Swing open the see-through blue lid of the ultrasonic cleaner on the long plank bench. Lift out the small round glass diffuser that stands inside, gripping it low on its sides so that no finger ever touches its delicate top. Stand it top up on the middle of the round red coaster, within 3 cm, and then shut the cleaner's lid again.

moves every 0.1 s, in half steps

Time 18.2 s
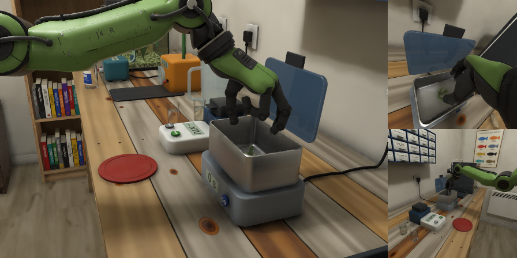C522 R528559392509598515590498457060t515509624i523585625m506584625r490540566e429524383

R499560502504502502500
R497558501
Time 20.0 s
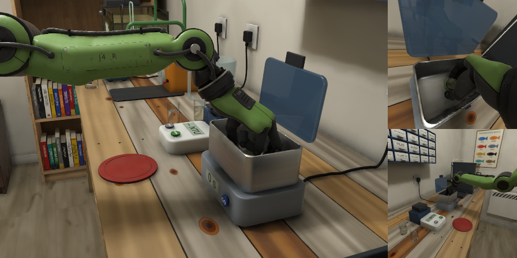C522 R528573393506599516591501458037t515520624i523572625m507573625r490540561e428524385

R500432500500504500500
R502426501
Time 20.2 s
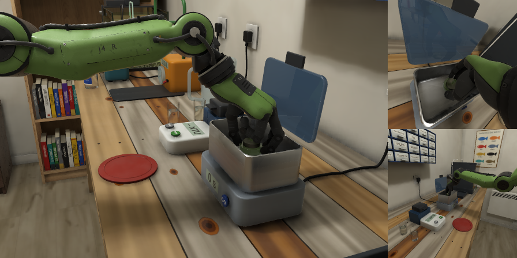C522 R528566393507599516590501456037t515520624i523571625m507572625r490540559e429524384

R502430501500504500500r500501498
R502440501
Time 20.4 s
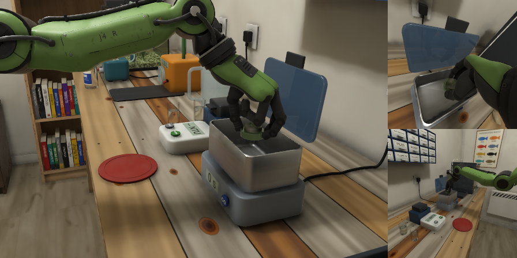C522 R528559393507599516589501455037t515520624i523571625m507572625r490540558e430522384

R499454502500502500500
R499474502r500501499
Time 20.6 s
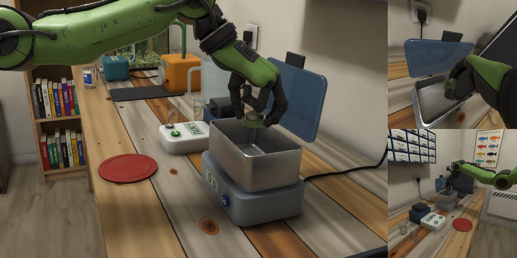C522 R528554393507599516589501455037t515520624i523571625m507572625r490541557e431521383

hold
hold
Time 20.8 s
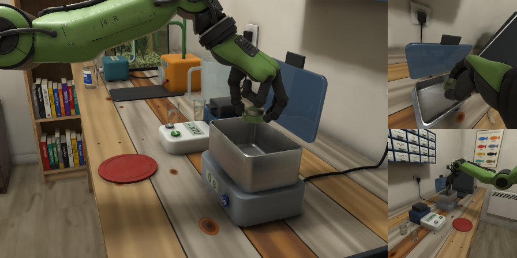C522 R528552393507599516589501454037t515520624i523571625m507572625r490542557e431521383

R500500500r500501499
R495498502
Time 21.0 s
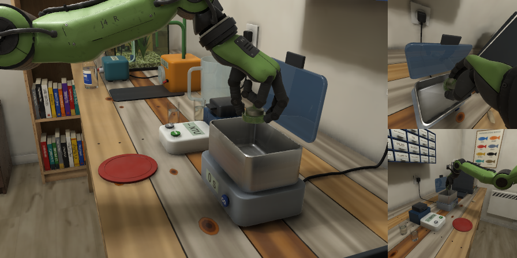C522 R528553393507599516589501454037t515520624i523571625m507572625r490542556e431521383

R475496507498498499500
R453496515496496498500
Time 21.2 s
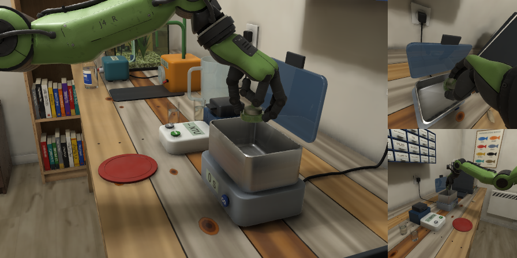C522 R527552393507599515589501455037t515520624i523571625m507572625r490543556e429523383

R433494520496494498500
R421494524496492498500
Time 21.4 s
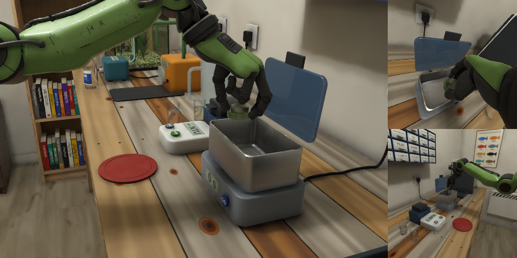C522 R519551395508599514590499457037t515520624i523571625m507572625r490543556e425528381

R413500527496490498500
R409508532498488499500
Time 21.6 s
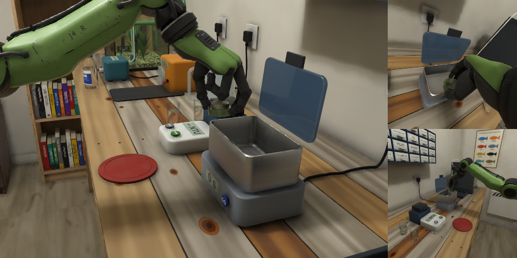C522 R513551397508599513591498459037t515520624i523571625m507572625r490543556e419533380

R406524533498486499500
R407538535499486502500
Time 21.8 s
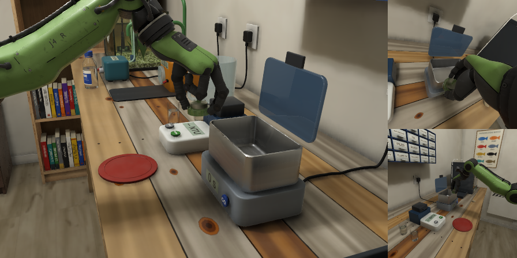C522 R501553400508599512593497464037t515520624i523571625m507572625r490543556e411539378

R411554537501484503500
R419564540503482503500
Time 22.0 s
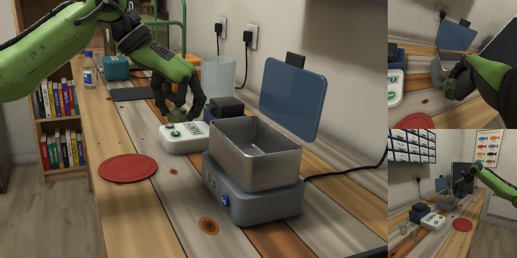C522 R491558404507599513595497470037t515520624i523571625m507572625r490543556e403544378

R424574542502482505500
R429576542504482506500
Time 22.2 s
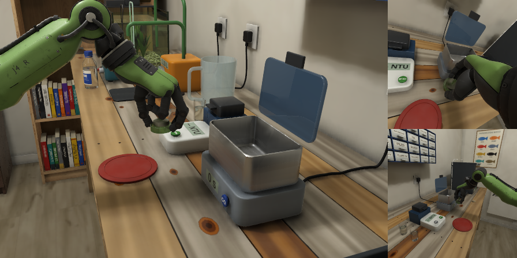C522 R483566408505599514597499476037t515520624i523571625m507572625r490543556e395547378

R435578538505482504500
R440576536504484502500
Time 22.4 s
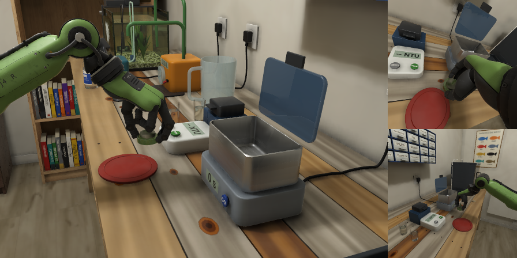C522 R476574412502599516598501482037t515520624i523571625m507572625r490543556e386550380

R446570532504486502500
R454562528503486503500
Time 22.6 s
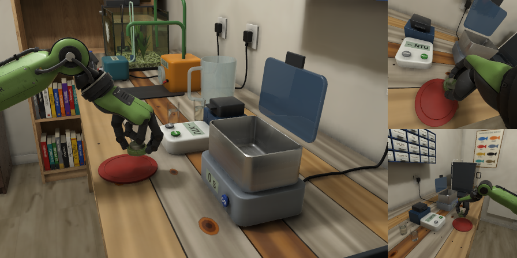C522 R470582415501599517599501488037t515520624i523571625m507572625r490543556e379552381

R467550521502488501500
R479538513501490498500
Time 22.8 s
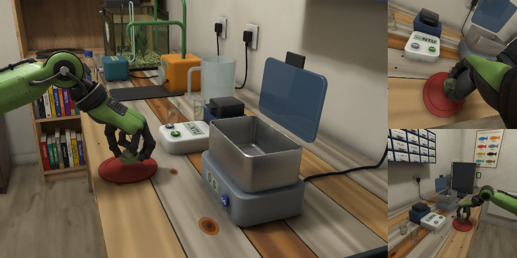C522 R466587417500598518600502492037t515520624i523571625m507572625r490543556e375553382

R489524506
R497514503500496500500
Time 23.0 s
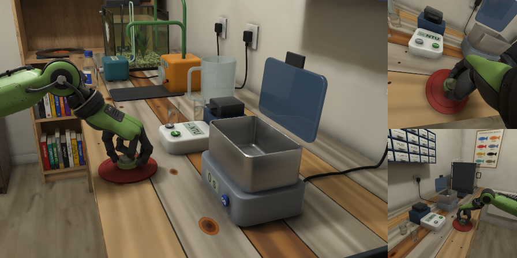C522 R465590418500598517600501494037t515520624i523571625m507572625r490543556e373553382

R499508502
R502502501500500500500
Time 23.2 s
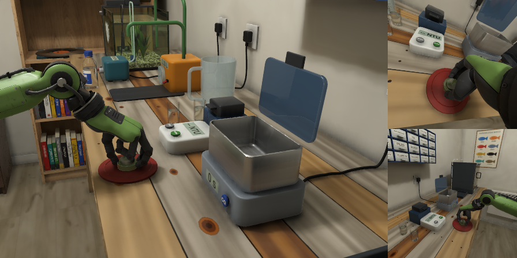C522 R465591418500599517600501495037t515520624i523571625m507572625r490543556e373553383

R500500500
hold
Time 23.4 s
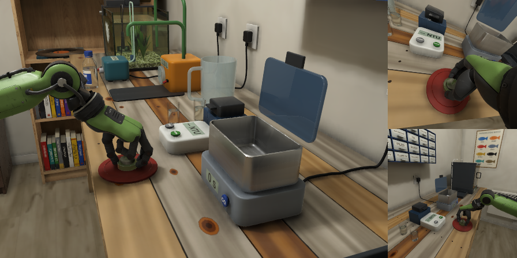C522 R465591418500599517600501495037t515520624i523571625m507572625r490543556e373553383

Rt500511498i500495499m500495499
Rt500504500i500498500m500498500
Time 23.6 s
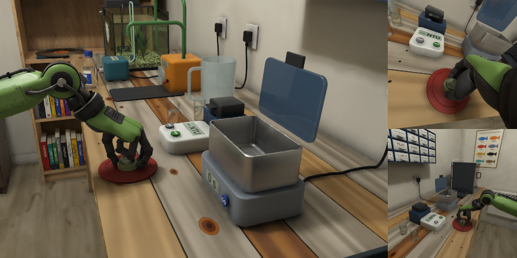C522 R465591418500599517600501495037t515520624i524571625m507573625r490543556e373553383

Rt500499500i500501500m500501500
Rt500498500i500502500m500502500
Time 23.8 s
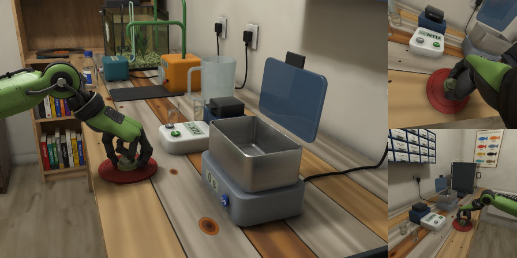C522 R465591418500599517600501495038t515520625i524572625m507573625r490543556e373553383

Rt500497500i500504500m500503500
Rt500496500i500504500m500504500
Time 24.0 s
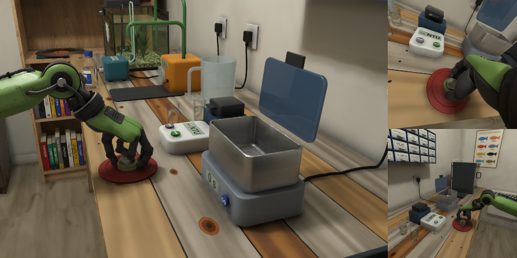C522 R465591418500599517600501495041t515518625i524573625m507574625r490543556e373553382

Rt500490500i500511500m500512500r500498504
Rt500492500m500513500r500497506
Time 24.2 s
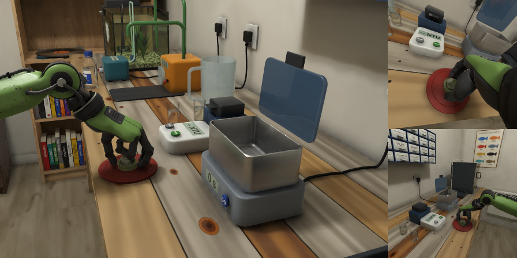C522 R465591418500599517600501495045t515516625i524576625m507576625r490543556e373553382

Rm500512500r500497507
Rm499508500r500499506
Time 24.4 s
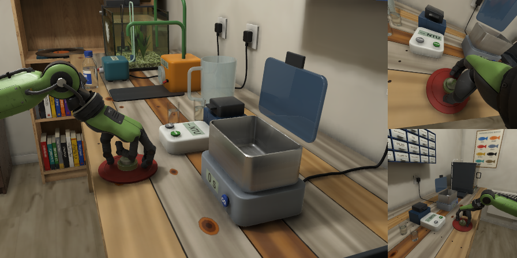C522 R465591418500599517600501495061t515509625i524584625m507587625r490540561e373553382

Rr500500504
R499488502m499502500r500501503
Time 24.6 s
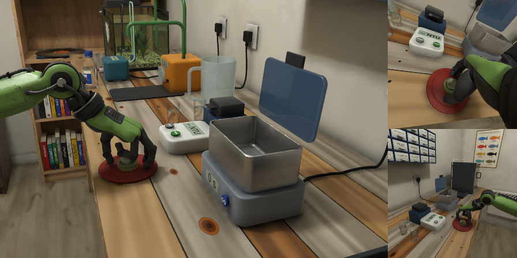C522 R465591418500599517600501495063t515509625i524585625m506590625r490540564e373553382

R502474501499500497500m500499500
R509456499498498495500m500496500
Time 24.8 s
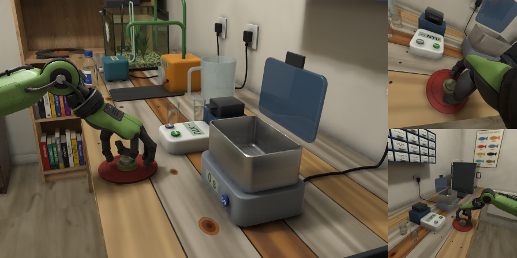C522 R465589418500599517600501495064t515509625i524585625m506591625r490540565e373553382

R518444499497498492500m501495500
R536436496496498488500m500496500
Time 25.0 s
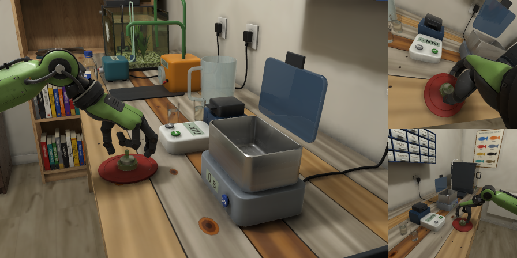C522 R467583418503599516600498496062t515509625i524585625m506587625r490540566e375553382

R553432492496498483500
R566430488495498481500
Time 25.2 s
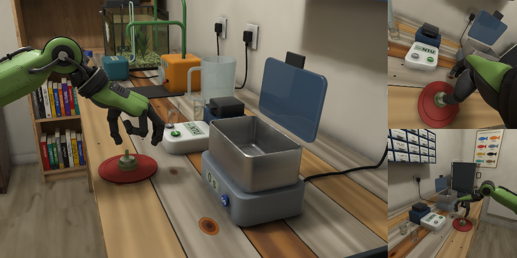C522 R472576417509598515600492497061t515509625i524585625m506585625r490540566e379552381

R573428487493498480500m500499500
R580428485493498480500
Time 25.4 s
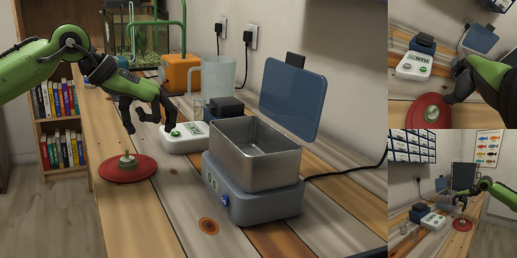C522 R480568416515598513599485498061t515509625i524585625m506585625r490540566e385551381

R583428482493498480500
R583430482493500480500
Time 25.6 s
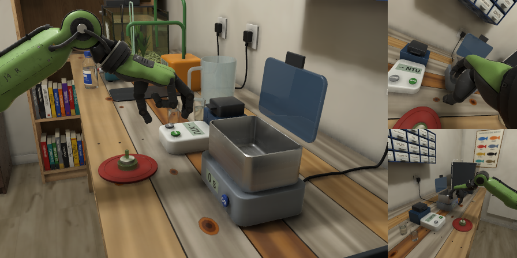C522 R487562414521597511598479499061t515509625i524585625m506585625r490540566e393548380

R584432481492500482500
R586432481494500482500
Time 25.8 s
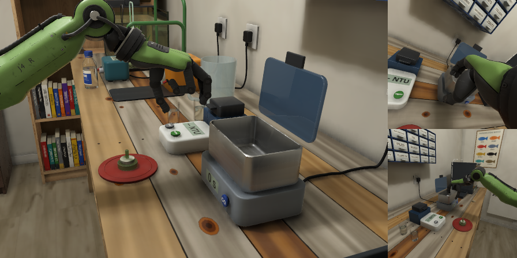C522 R498553412529595508596471500061t515509625i524585625m506585625r490540566e400546380

R586432481495500481500
R585432479495502481500
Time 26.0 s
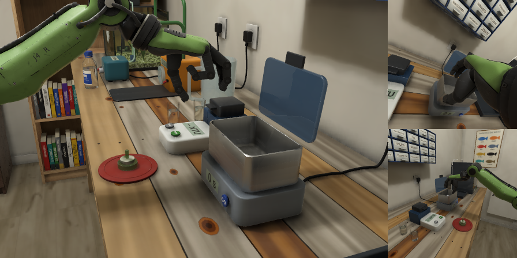C522 R508546410535593506594465500061t515509625i524585625m506585625r490540566e407542380

R583432476495502481500
R582436475496502483500
